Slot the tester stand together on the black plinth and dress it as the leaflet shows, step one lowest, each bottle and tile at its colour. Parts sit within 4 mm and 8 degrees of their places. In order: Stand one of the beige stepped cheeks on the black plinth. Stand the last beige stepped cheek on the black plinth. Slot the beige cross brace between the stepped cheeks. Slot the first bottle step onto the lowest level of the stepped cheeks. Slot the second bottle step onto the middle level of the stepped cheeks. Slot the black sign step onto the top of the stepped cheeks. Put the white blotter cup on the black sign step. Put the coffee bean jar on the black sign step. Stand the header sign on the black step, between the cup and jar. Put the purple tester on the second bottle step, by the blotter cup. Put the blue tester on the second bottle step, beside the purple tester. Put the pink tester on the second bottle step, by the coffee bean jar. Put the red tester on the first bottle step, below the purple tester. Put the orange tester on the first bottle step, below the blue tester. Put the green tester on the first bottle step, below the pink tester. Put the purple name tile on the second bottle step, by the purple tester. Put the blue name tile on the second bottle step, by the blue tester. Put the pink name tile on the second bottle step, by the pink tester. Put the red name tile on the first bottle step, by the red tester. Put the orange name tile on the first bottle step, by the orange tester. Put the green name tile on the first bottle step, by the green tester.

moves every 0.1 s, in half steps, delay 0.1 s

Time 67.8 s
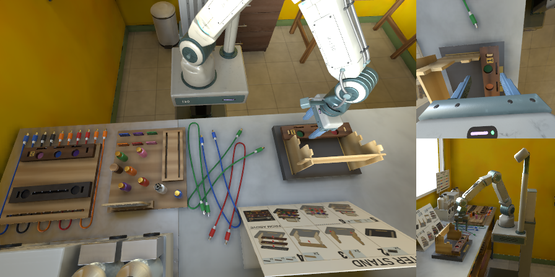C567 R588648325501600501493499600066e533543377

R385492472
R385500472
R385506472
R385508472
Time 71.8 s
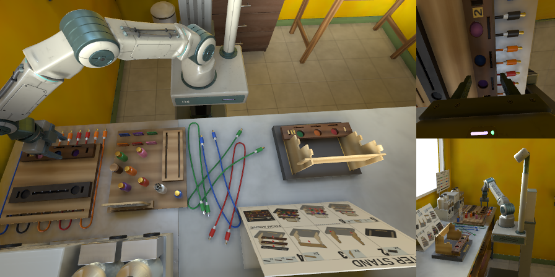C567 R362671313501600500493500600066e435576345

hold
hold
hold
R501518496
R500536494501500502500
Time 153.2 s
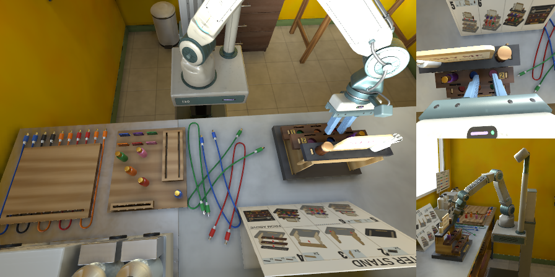C567 R596631313503595469400500493030e529541380

R385508474
R388512469504500501500
R391518465504502501500
R392522461504502501500
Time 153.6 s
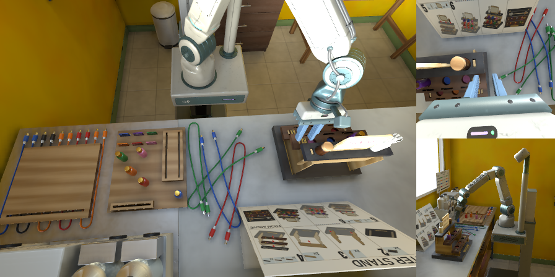C567 R573634307502596471400500493030e518537381

R393524459504500501500
R393522459504500501500
R391522459504500501500
R394524458504500501500
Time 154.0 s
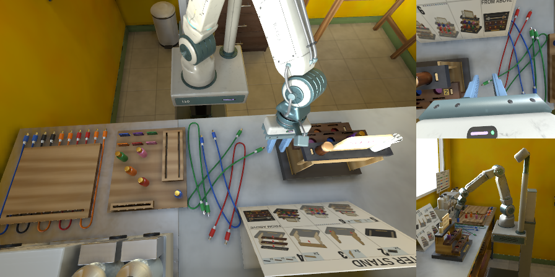C567 R550639299502597474400500493030e511536378

R394524458504500501500
R393524459504500501500
R393522459504500501500
R391520459504500501500
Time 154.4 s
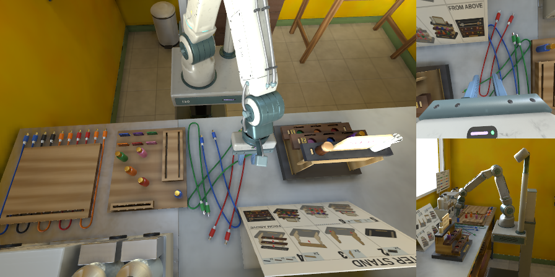C567 R528644290502597477400500493030e506536373

R391520459
R392520461504502501500
R392522461
R392522461504500501500
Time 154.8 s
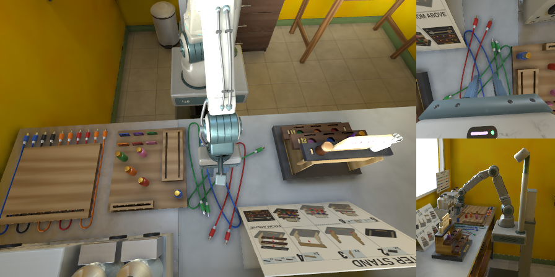C567 R506648282501598480400500493030e501539365

R391520461
R394520462504500501500
R404524465
R419528469502500501500
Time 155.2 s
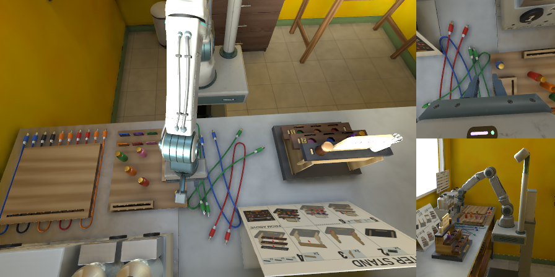C567 R484653274501598482400500493030e493543355

R450530480502500501500e486522463
R478530490e497518472
R495522495
R498508499
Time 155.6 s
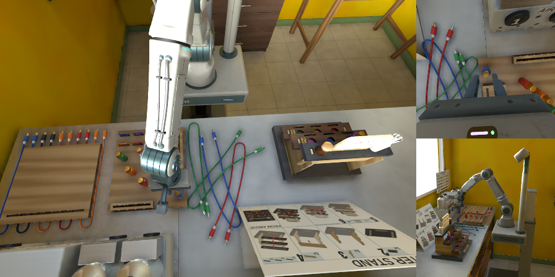C567 R477658271501599483400500493030e491547349

hold
hold
hold
hold
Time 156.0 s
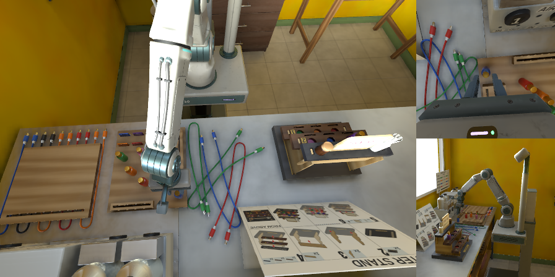C567 R477658271501599483400500493030e491547349

R500510500
R500522500
R500534500
R501536498
R501532498
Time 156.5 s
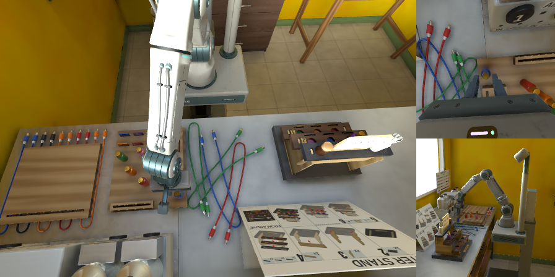C567 R477663271501599483400500493030e491549346

R501524498
R500512500
R500504500
hold
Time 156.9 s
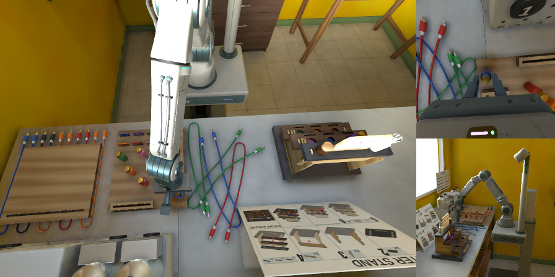C567 R477668270501599483400500493030e490550344

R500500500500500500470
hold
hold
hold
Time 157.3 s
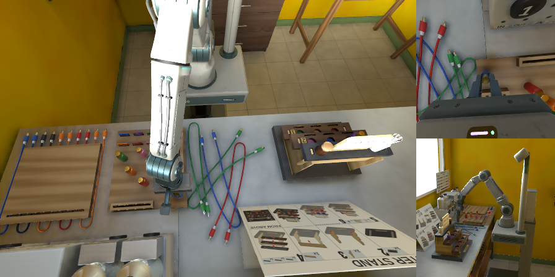C567 R477668270501598483400500493017e490550344

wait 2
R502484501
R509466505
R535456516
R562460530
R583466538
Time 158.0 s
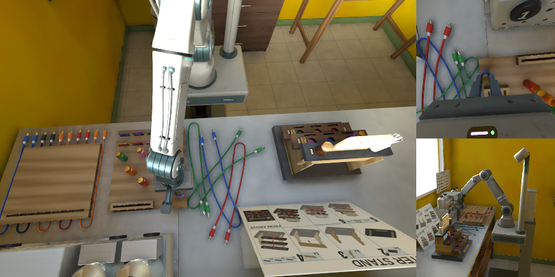C567 R482661273501598483400500493017e494546351

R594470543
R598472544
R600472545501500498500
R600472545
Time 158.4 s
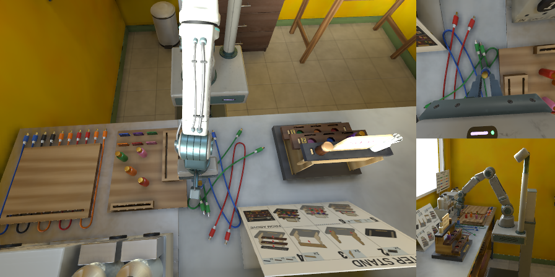C567 R501655281501598483400500493000e502541361

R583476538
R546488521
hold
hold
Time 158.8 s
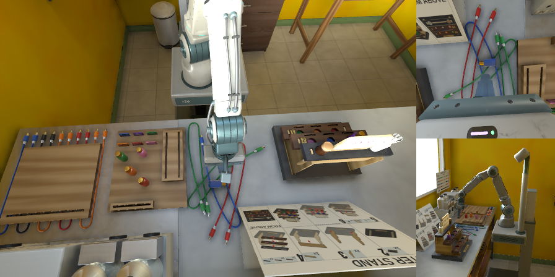C567 R515651288501598483400500493000e505539366

R500500500501496502540
R502502501505490505540
R502506499509482511536
R503508497513476514500
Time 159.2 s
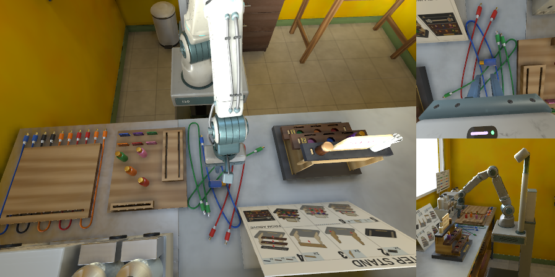C567 R515651288500599485401498488042e506539365

R504510499514472516500
R504510499514470516500
R502510499514470518500
R503510497515470519500
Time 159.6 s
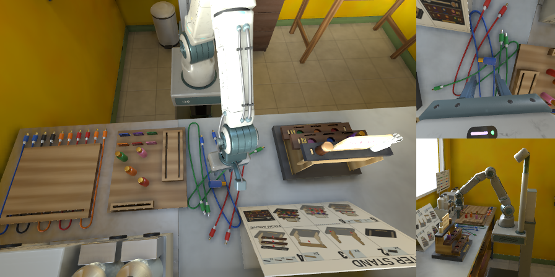C567 R516653287490599494406489468042e509542360

R505510497516470517500
R503508497516470517500
R503508497514470516500
R505508497514470518500
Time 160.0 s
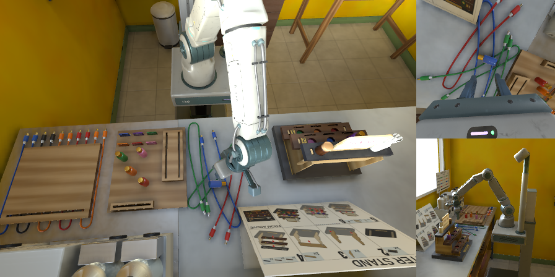C567 R517655287478598502417482447042e513546354

R503508497515470519500
R503508497515470519500
R503508497516470517500
R503508497514470516500
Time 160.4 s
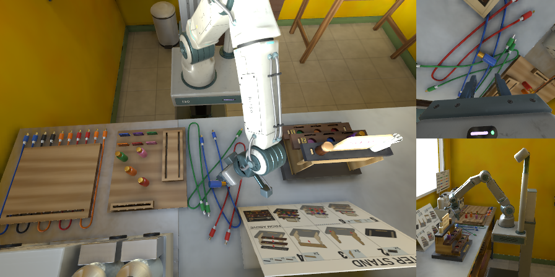C567 R517657286465593506434480428042e518550350

R501508496514470516500
R504508495514470518500
R504508495515470519500
R504506495516470517500
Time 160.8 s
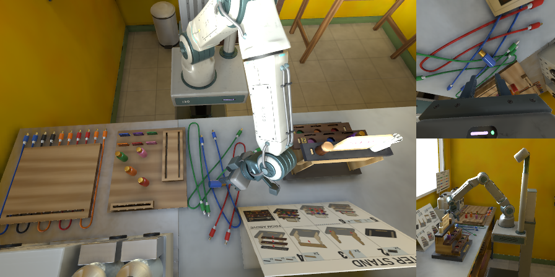C567 R518659285452588506454481413042e522554347

R502506494516470517500
R504506495514468516500
R505508495514468518500
R504508495514470518500
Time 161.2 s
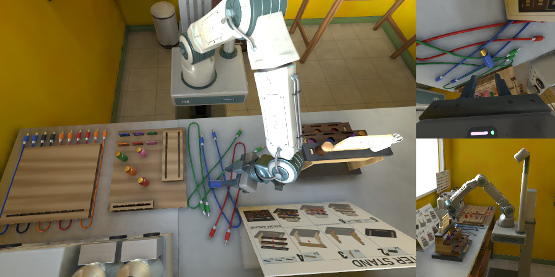C567 R519660284441581504477487404042e527558345

R500508494515470519500
R500508494516470517500
R500508494513474514500
R499512496509480511500
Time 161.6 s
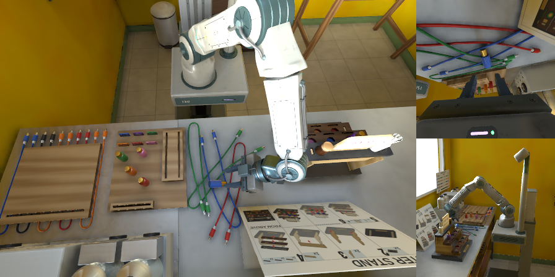C567 R519662283431573498499497400042e531561343

R497520497506488508500
R493528496
R495522496
hold
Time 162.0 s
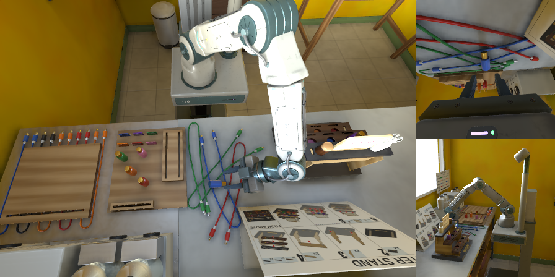C567 R518666282428569496507501400042e532564341

hold
hold
hold
R491514502500498500500
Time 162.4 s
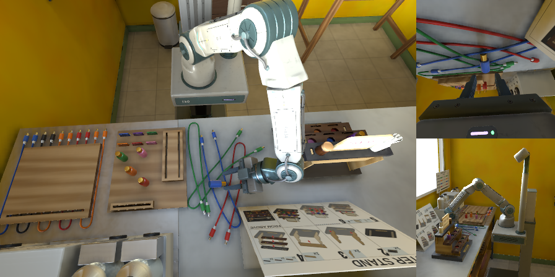C567 R518667282428569496506500400042e533565341

R485532502500496500500
R477548500500496500500
R476554497
R480548498
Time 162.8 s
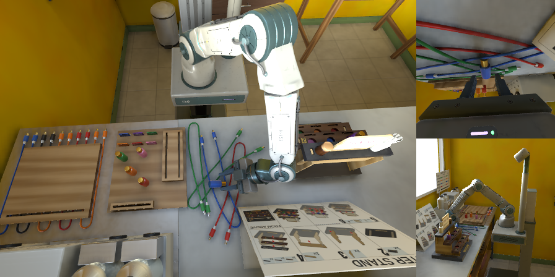C567 R514675282428569494509500400042e533568338

R486536498
R492520500
hold
hold
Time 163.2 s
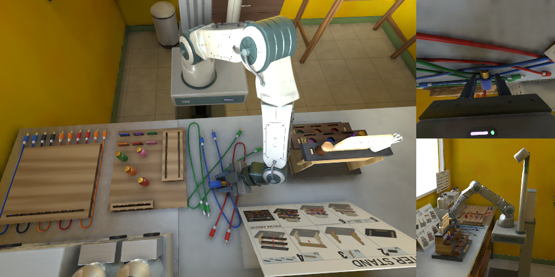C567 R512680282428569494509500400042e534571336

R500498500500500500460
R500498500500500500460
R500500500500500500472
hold
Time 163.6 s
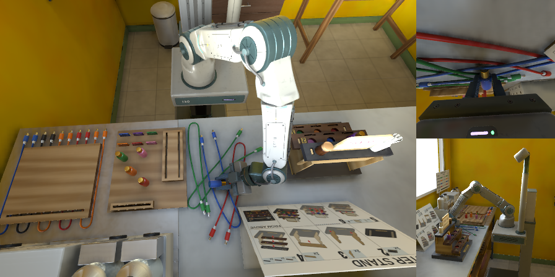C567 R512680282428569494509500400027e534571337

hold
hold
R501482502
R505464504499500498500
R520456512492504492500
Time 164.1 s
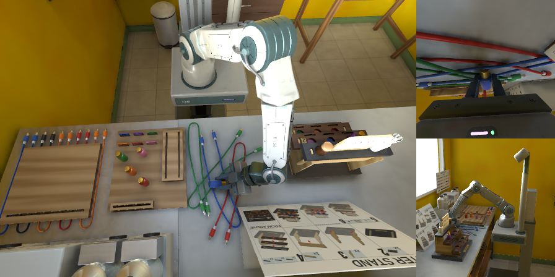C567 R512678282428569494509500400027e533568338

R532460519486512484500
R546464528481516478500
R551466531478518473500
R557468533477518473500
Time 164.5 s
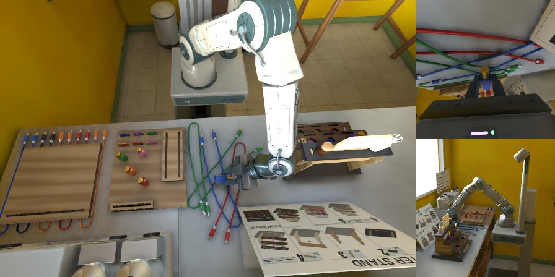C567 R520670286437577491500489401027e530559346

R555468532478518473500
R557468533478518473500
R557468533479518471500
R557468533478518473500
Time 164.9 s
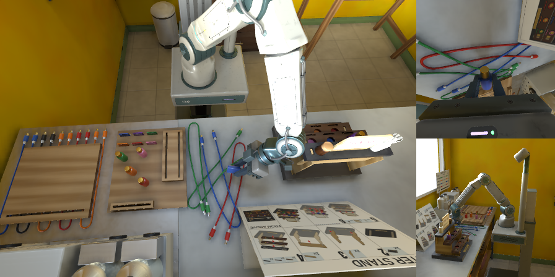C567 R532663293452586485483474405027e527550357

R557470533478518473500
R557470533478520473500
R557470533477520473500
R559470533477518473500
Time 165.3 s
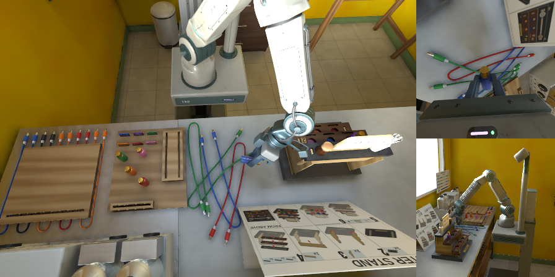C567 R544657300466591476464464414027e524543367

R559470533478516473500
R558470531478518473500
R558470531479518471500
R559470533479518471500
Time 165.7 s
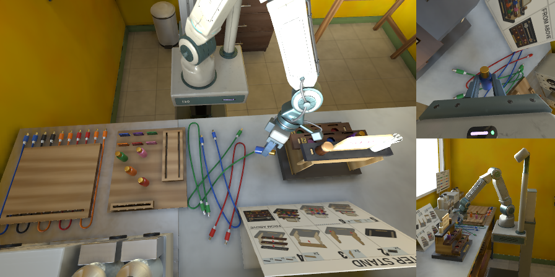C567 R556651306480591464446459426027e522539377

R559470533478518473500
R558470531477518473500
R558468531477518473500
R558470529478518473500
